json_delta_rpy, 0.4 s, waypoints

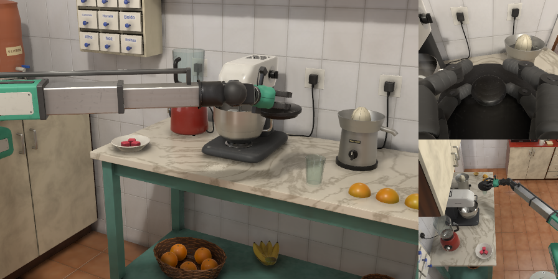R 790 739 277, 20 95 -24, 98 -20 0, 37, tips 19 -27 147, 18 26 147, -18 30 147, -18 -30 147. Camera 1345 -744 658, -46 83 -31, 88 48 0

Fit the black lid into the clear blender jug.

{"arm": {"position": {"x": -0.1, "y": 0.1, "z": 44.4}, "rotation": {"roll": -0.9, "pitch": 0.2, "yaw": 0.0}, "thumb": {"thumb_x": 0.0, "thumb_y": -0.2, "thumb_z": 0.1}, "index": {"index_x": 0.0, "index_y": -0.2, "index_z": 0.1}, "middle": {"middle_x": 0.0, "middle_y": -30.0, "middle_z": -10.0}, "ring": {"ring_x": 0.0, "ring_y": 28.0, "ring_z": -9.0}}}
